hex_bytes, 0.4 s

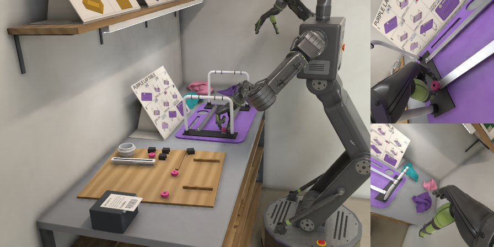R 447 332 2210, 1 100 0, -90 1 43, 96, tips 15 -12 123, 21 106 124, 4 106 125, -13 107 122, -28 104 102. L 152 701 1708, -4 99 -14, 95 0 -31, 11, tips 8 -28 125, 24 -63 126, 6 -45 70, -10 -41 62, -21 -40 56. Base. Camera 742, -2 36 93, 100 5 0

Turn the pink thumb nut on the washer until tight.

800800800800800800000800800800800800800800800800800800800800800800800800800800800800FFF7D88358228337D8818800800800800800800800800800800800800
